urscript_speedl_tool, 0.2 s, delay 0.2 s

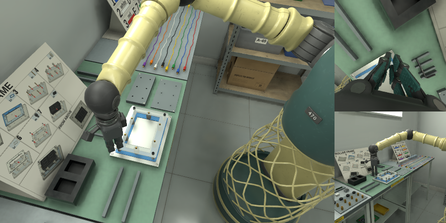R -137 642 371, 0 100 0, -48 0 87, 8. Base. Camera 1568, 5 77 63, 100 -6 0

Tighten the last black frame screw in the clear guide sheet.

speedl(in_tool([-0.005, 0.022, 0.001, -0.01, 0.03, 1.93]), a=5)
rq_move(255)
set_base([0.000, 0.000, 0.00])
